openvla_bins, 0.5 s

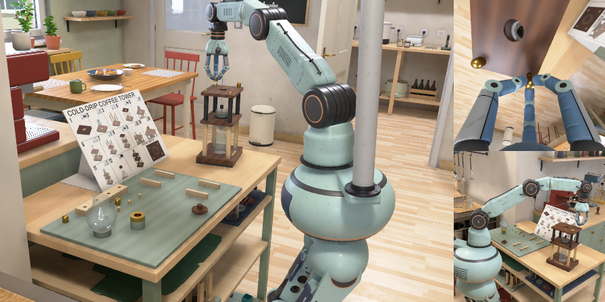R -44 -305 1858, -4 94 33, -90 -18 40, 11, tips 0 -12 145, 12 7 146, -12 8 146. Base. Camera 657, 4 -94 -33

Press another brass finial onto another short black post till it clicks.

128 146 134 128 128 128 21 128 128 128 128 129 129 128 128 127 128 128 128
